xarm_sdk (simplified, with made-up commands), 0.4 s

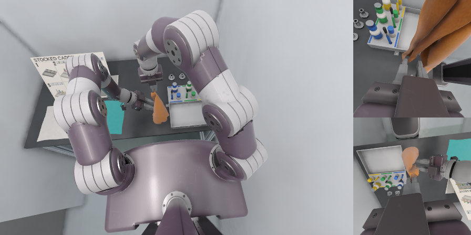R 435 59 336, -2 -1 -100, -8 100 -1, 2. L 439 94 157, 0 -71 -71, -100 1 0, 26. Base. Head -6 66. Camera 3 -4 944, 40 -4 -91, -10 -100 0
right.set_servo_cartesian([435.4, 58.7, 336.1, -179.6, -1.0, -175.2])
right.set_gripper_position(19)
left.set_servo_cartesian([439.3, 93.7, 157.2, -179.7, -45.1, -90.8])
left.set_gripper_position(231)
base.move(0.0, 0.0, 0.0)
head.move(-5.7, 65.9)

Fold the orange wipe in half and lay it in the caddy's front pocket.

right.set_servo_cartesian([435.4, 58.7, 336.3, -179.6, -1.0, -175.1])
right.set_gripper_position(12)
left.set_servo_cartesian([439.1, 91.7, 157.3, -179.7, -45.1, -90.8])
base.move(-0.1, -0.1, 0.0)
